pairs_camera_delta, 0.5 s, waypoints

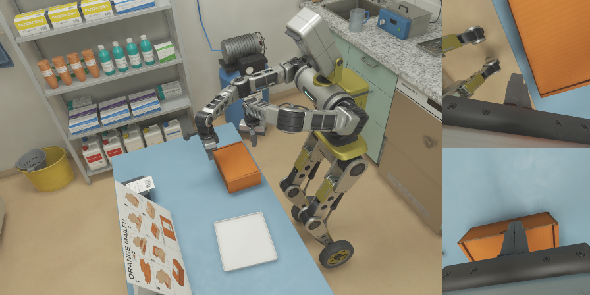R -47 41 1561, 12 74 66, -30 -60 74, 0. L 149 -17 1591, 12 74 67, -95 -11 29, 0. Base. Camera 1165, -11 -74 -66

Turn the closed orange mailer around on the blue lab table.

R: position x=+16 y=+40 z=+39 rotation rx=+0.1 ry=+0.0 rz=+0.0 grip=+5 | L: position x=-2 y=+45 z=+36 rotation rx=+0.0 ry=+0.1 rz=+0.0 grip=+1 | base forward=+0 left=+0 turn_left=+0.0
